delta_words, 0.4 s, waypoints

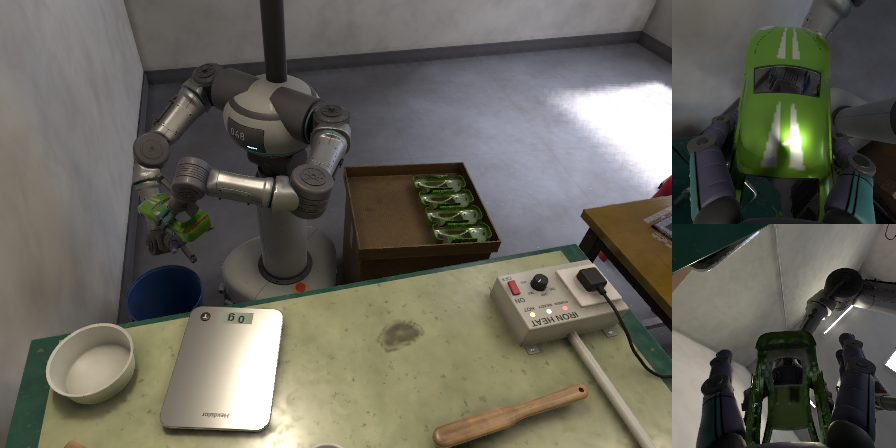R -294 740 698, 64 -61 -48, 59 -1 80, 83, tips 0 -50 96, 8 49 97, -8 49 97. L -325 696 720, -43 85 30, 59 1 81, 65, tips 0 38 97, 8 -39 97, -8 -38 97. Camera 1491, 2 70 71, 100 -3 0

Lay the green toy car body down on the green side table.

R left 13 down 39 away 11 tipright 1 close 1t500499499i500500500m500500500 L right 0 close 14t500470496i500526498m500526498
